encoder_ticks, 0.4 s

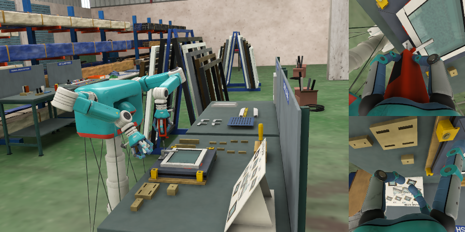R joints 86 87 -103 133 46 -52 38, 443 -344 174, 57 0 -82, 58 71 40, 14, tips 0 -14 111, 96 0 109, 0 13 111, -96 0 109. L joints 103 22 -86 95 -77 76 112, 370 -29 212, 0 0 -100, 93 36 -1, 35, tips 0 23 122, 24 0 122, 0 -25 122, -24 0 122. Torso joints 530. Base. Camera 1224 -1654 712, -42 88 -22, 91 42 -5
3026,3043,871,3556,2570,1458,2475,14,0,-14,111,96,0,109,0,13,111,-96,0,109,3215,2301,1069,3128,1167,2918,3319,35,0,23,122,24,0,122,0,-25,122,-24,0,122,530,0,0,2048

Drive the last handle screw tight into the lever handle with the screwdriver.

3026,3043,872,3557,2570,1457,2476,13,0,-14,111,97,0,107,0,14,111,-96,0,108,3216,2305,1072,3130,1172,2922,3304,20,0,-8,101,-18,-2,90,0,18,89,18,-2,89,530,0,0,2048
